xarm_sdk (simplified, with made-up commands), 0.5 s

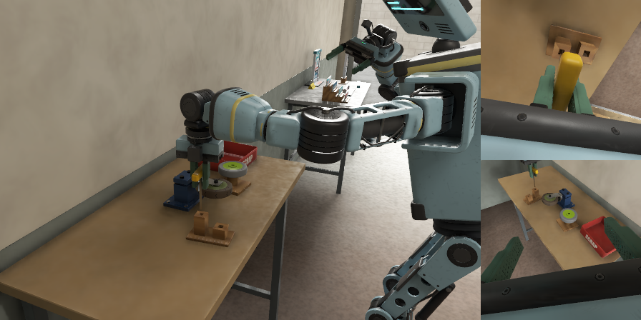R 384 -55 416, 37 83 -41, 92 -27 28, 110. L 486 580 161, 0 0 -100, -93 -35 0, 17. Base. Camera -107 1252 593, 53 -76 -38, -81 -58 3
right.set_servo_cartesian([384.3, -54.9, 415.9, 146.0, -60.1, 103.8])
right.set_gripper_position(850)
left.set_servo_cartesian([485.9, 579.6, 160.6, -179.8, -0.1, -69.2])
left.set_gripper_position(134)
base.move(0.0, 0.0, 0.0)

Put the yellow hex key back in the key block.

right.set_servo_cartesian([384.4, -54.8, 415.8, 146.0, -60.1, 103.8])
left.set_servo_cartesian([486.3, 578.8, 124.1, -179.8, -0.1, -69.3])
left.set_gripper_position(2)
base.move(0.1, 0.1, 0.0)
